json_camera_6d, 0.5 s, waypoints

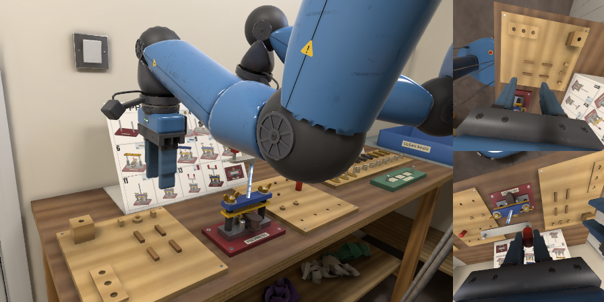R 19 -23 630, -23 85 48, -82 11 -57, 22. L -124 47 563, -7 95 29, -59 -28 76, 47. Base. Camera 1204, 7 -95 -30
{"right": {"position": [0.019, -0.023, 0.630], "rotation": [0.530, 0.524, -0.667, -0.817, 0.106, -0.567], "gripper": 0.022}, "left": {"position": [-0.124, 0.047, 0.563], "rotation": [-0.805, 0.121, -0.581, -0.589, -0.277, 0.759], "gripper": 0.047}, "base": [0.000, 0.000, 0.000]}

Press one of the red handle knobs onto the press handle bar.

{"right": {"position": [0.019, -0.014, 0.633], "rotation": [0.532, 0.521, -0.667, -0.818, 0.114, -0.564], "gripper": 0.000}, "left": {"position": [-0.124, 0.047, 0.563], "rotation": [-0.800, 0.121, -0.587, -0.595, -0.281, 0.753], "gripper": 0.047}, "base": [0.000, 0.000, 0.000]}
